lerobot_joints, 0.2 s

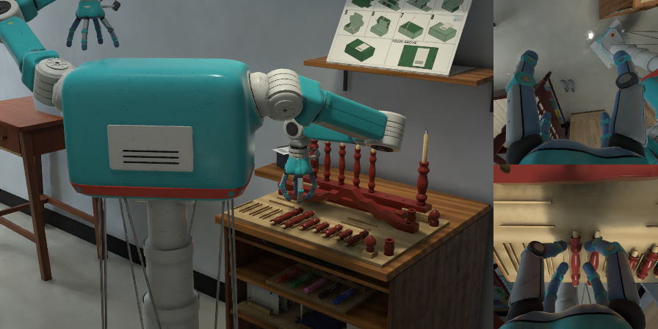R joints 32 64 -50 120 63 -85 -133, 349 -313 71, 1 0 -100, -98 -17 -1, 38, tips 0 -26 123, 26 0 123, 0 25 123, -26 0 123. L joints 105 70 -65 87 -67 115 -44, 439 312 505, 0 0 -100, 0 -100 0, 126, tips 0 73 123, 73 0 123, 0 -73 123, -73 0 123. Torso joints 498. Base. Camera -1501 -368 746, 95 11 -30, 11 -99 -1
{"right_j1.pos": 31.6, "right_j2.pos": 63.5, "right_j3.pos": -49.9, "right_j4.pos": 120.1, "right_j5.pos": 62.8, "right_j6.pos": -85.4, "right_j7.pos": -133.0, "right_grip.pos": 30, "right_thumb_x.pos": 0.0, "right_thumb_y.pos": -26.0, "right_thumb_z.pos": 123.1, "right_index_x.pos": 25.8, "right_index_y.pos": 0.0, "right_index_z.pos": 123.0, "right_middle_x.pos": 0.0, "right_middle_y.pos": 25.4, "right_middle_z.pos": 123.0, "right_ring_x.pos": -25.7, "right_ring_y.pos": 0.0, "right_ring_z.pos": 123.4, "left_j1.pos": 104.5, "left_j2.pos": 70.3, "left_j3.pos": -64.8, "left_j4.pos": 87.2, "left_j5.pos": -67.0, "left_j6.pos": 114.7, "left_j7.pos": -43.6, "left_grip.pos": 100, "left_thumb_x.pos": 0.0, "left_thumb_y.pos": 72.7, "left_thumb_z.pos": 123.1, "left_index_x.pos": 72.8, "left_index_y.pos": 0.0, "left_index_z.pos": 123.1, "left_middle_x.pos": 0.0, "left_middle_y.pos": -72.8, "left_middle_z.pos": 123.1, "left_ring_x.pos": -72.8, "left_ring_y.pos": 0.0, "left_ring_z.pos": 123.1, "t1.pos": 497.9, "forward.pos": 0.0, "left.pos": 0.0, "turn_left.pos": 0.0}

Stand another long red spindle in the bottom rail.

{"right_j1.pos": 31.9, "right_j2.pos": 63.2, "right_j3.pos": -50.0, "right_j4.pos": 119.1, "right_j5.pos": 63.3, "right_j6.pos": -85.5, "right_j7.pos": -133.6, "right_grip.pos": 30, "right_thumb_x.pos": 0.0, "right_thumb_y.pos": -26.2, "right_thumb_z.pos": 123.2, "right_index_x.pos": 25.8, "right_index_y.pos": 0.0, "right_index_z.pos": 123.8, "right_middle_x.pos": 0.0, "right_middle_y.pos": 25.5, "right_middle_z.pos": 123.0, "right_ring_x.pos": -26.0, "right_ring_y.pos": 0.0, "right_ring_z.pos": 123.5, "left_j1.pos": 104.5, "left_j2.pos": 70.3, "left_j3.pos": -64.8, "left_j4.pos": 87.2, "left_j5.pos": -67.0, "left_j6.pos": 114.7, "left_j7.pos": -43.6, "left_grip.pos": 100, "left_thumb_x.pos": 0.0, "left_thumb_y.pos": 72.7, "left_thumb_z.pos": 123.1, "left_index_x.pos": 72.8, "left_index_y.pos": 0.0, "left_index_z.pos": 123.1, "left_middle_x.pos": 0.0, "left_middle_y.pos": -72.8, "left_middle_z.pos": 123.1, "left_ring_x.pos": -72.8, "left_ring_y.pos": 0.0, "left_ring_z.pos": 123.1, "t1.pos": 497.9, "forward.pos": 0.0, "left.pos": 0.0, "turn_left.pos": 0.0}
